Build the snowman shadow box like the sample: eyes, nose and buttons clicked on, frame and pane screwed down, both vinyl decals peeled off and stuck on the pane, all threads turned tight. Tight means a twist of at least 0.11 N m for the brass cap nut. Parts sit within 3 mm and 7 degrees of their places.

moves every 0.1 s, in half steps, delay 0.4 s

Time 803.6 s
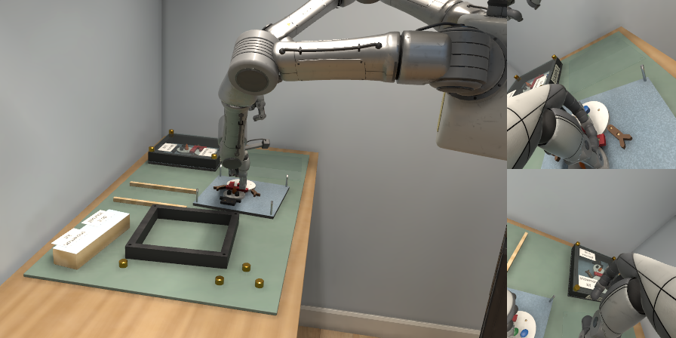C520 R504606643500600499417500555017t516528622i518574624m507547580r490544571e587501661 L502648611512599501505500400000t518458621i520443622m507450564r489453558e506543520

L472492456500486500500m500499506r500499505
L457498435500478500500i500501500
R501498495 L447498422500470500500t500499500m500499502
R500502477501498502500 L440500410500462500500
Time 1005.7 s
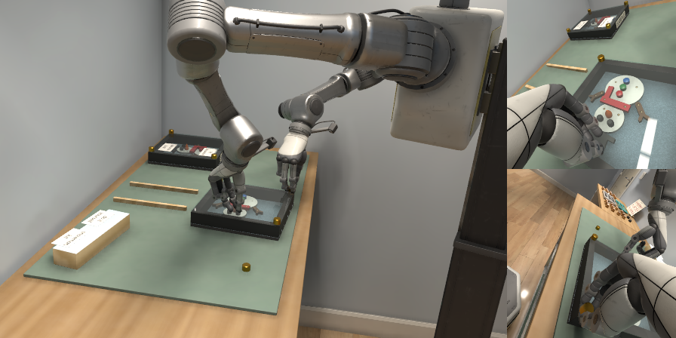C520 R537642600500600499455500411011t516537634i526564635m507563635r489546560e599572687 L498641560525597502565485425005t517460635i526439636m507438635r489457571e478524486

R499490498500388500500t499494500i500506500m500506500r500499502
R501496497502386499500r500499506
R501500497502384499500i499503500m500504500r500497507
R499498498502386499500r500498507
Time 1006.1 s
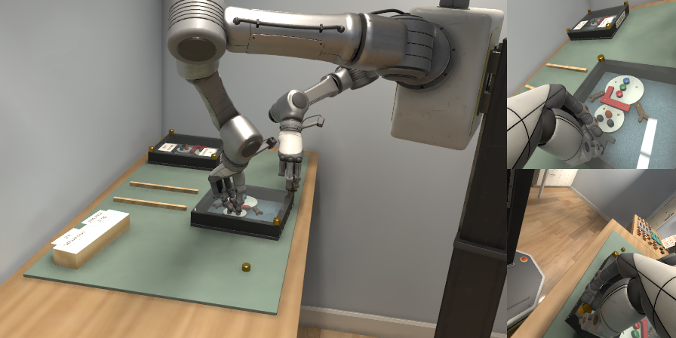C520 R536640600500600500513500401013t516536634i526566636m507565635r489546560e586571681 L498641560525597502565485425005t517460635i526439636m507439635r489457571e478524486

R500498500503386501500r500499505
R503500501503386501500
R503500501504386500500r500500502 Lm502472508
R502500499504386500500e436454433
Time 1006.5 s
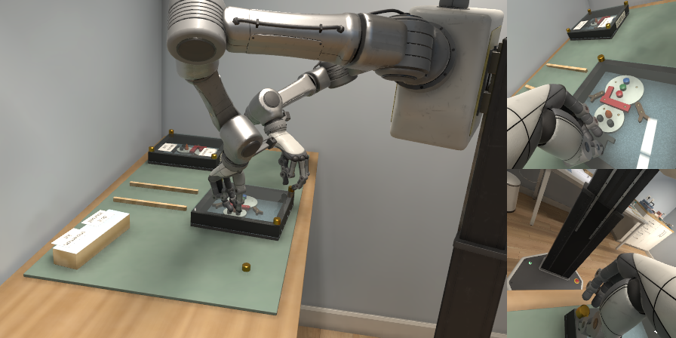C520 R536639599499600498584500446025t515530634i526571636m507571635r489544566e566567668 L498641560525597502565485425005t517460635i526439636m507439635r489457571e478524487

R502500499503386501500e438432437
R501498502503386501500
R502498503503386501500
R502500503501388502500
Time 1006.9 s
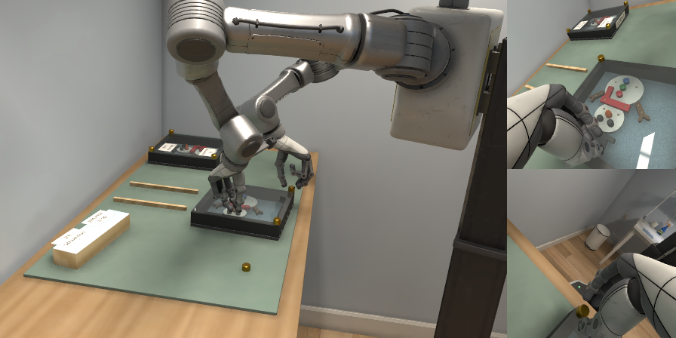C520 R536639599500600498596501529025t515530634i526571636m507571635r489543571e551559654 L498641560525597502565485425005t517460635i526439636m507438635r489457571e478524486

R502498503501388502500
R502498503501388502500 Lm501472508
R503500501501388502500
R503498501500386500500e495446496
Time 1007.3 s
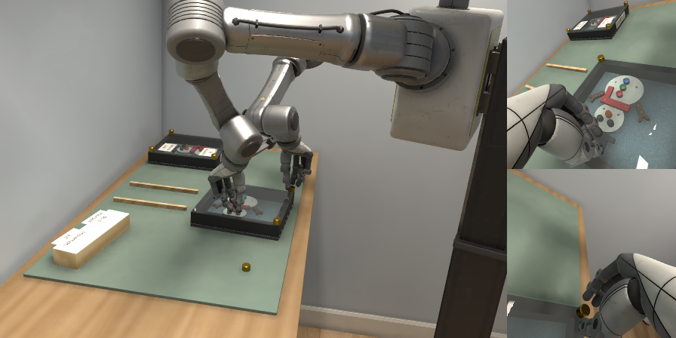C520 R537639599500600499540501592025t515530634i526571636m507571635r489543571e542546644 L498641560525597502564485425005t517460635i526439636m507438635r489457571e478524487

R502500503500388500500
R502504503500390500500
R501508502500388500500
R499510503498388501500e516454528 Lm502473508
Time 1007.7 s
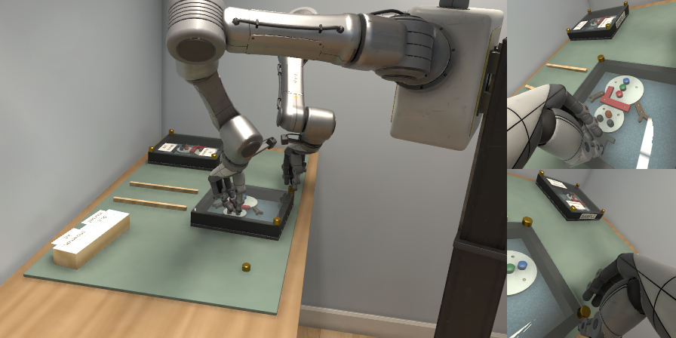C520 R537639599500600500455500589025t515530634i526571636m507571635r489543571e539533640 L498641560525597502564485425005t517460635i526439636m507438635r489457571e478524487

R502510503498414501500e526478552
R503504505498462501500e521496543
R499500503498492501500
hold
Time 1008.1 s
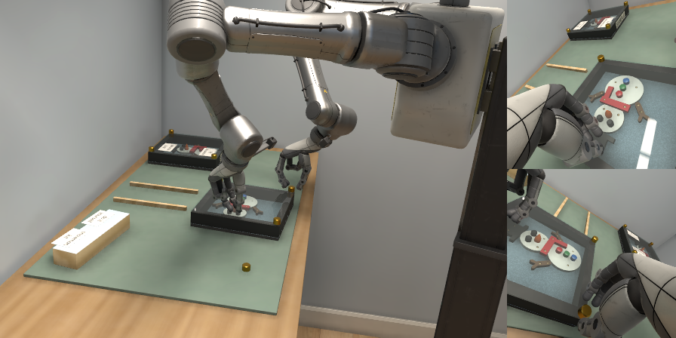C520 R537640599501600500403500523025t515530634i526571636m507571635r489543571e540521642 L498641560525597502564485425005t517460635i526439636m507438635r489457571e478524487

hold
R499500503
Rt500502500i500498500m500498500
R501502502500504500500t501505500i500494500m500495500
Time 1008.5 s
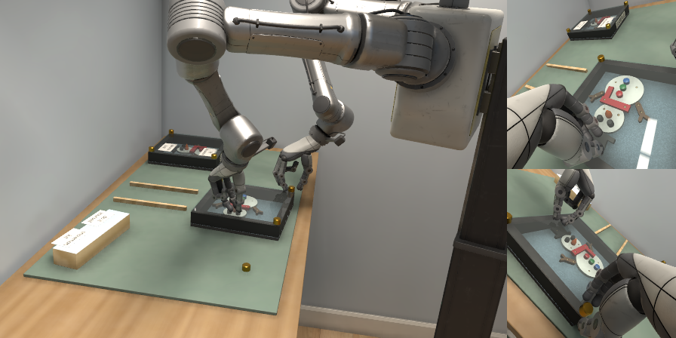C520 R537641600500600500400500495025t515530634i526571636m507571635r489543571e543521647 L498641560525597502565485425005t517460635i526439636m507439635r489457571e478524486

R501504502500508500500
R501502502500510500500t501504500i500494500m500495500
R501500502500510500500t501504500i500494500m500495500
R503500501500514500500t500502500i500499500m500495500
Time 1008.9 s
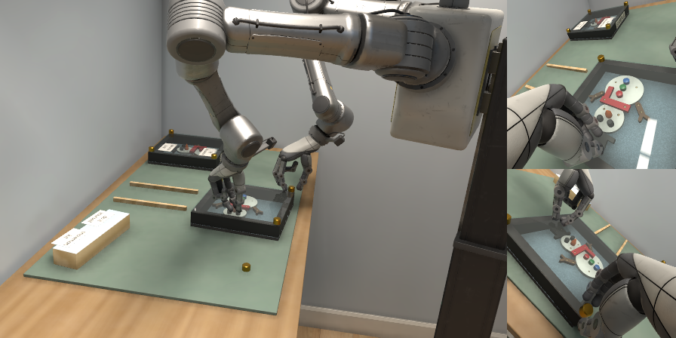C520 R537641600500600500400500496023t515531634i526570636m507570635r489543571e543521647 L498641560525597502564485425005t517460635i526439636m507439635r489457571e478524487

R503500501500524500500t500499500m500495500
R500500500500556500500t501507498i499494498m500497498
R500500500500592500500t501514496i498489497m500495497r500500497
R502500499500608500500t502521493i498488496m499493496e497574490
